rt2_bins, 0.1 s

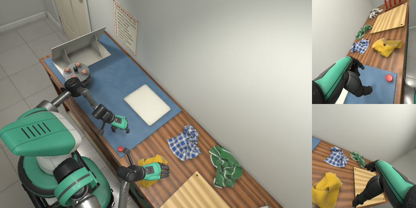R 378 -388 304, 21 -11 -97, 88 -41 24, 96, tips 15 -12 123, 21 106 124, 4 106 125, -13 107 122, -28 104 102. L 399 -82 200, 0 -1 -100, -73 68 0, 38, tips 15 -10 125, 15 -83 125, 6 -44 74, -10 -40 66, -22 -39 60. Base. Camera 116 -484 1354, 42 31 -85, 74 -66 13

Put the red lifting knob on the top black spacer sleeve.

0 128 128 128 128 128 128 0 128 128 128 128 128 128 128 128 128 128 128 128 128 128 128 121 122 109 128 128 127 153 128 128 128 128 128 128 128 128 128 128 128 128 128 128 128 128 128 128
